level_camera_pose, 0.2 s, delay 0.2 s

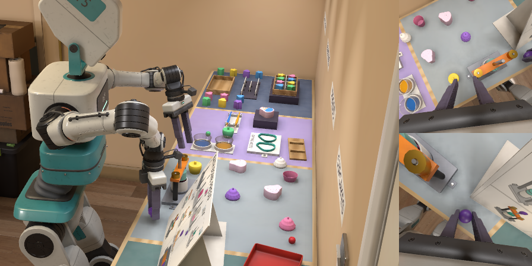R -115 1018 1588, 0 100 0, 34 0 -94, 36. L -20 901 1884, 23 96 -14, -50 -1 -86, 46. Base. Camera 1049, 1 42 91, 100 -4 0
R471755647500600500534500406036 L495725721523596486450499414046 B500500500

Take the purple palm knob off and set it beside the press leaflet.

R471754647500600500534500406027 L494725710502600499446501416046
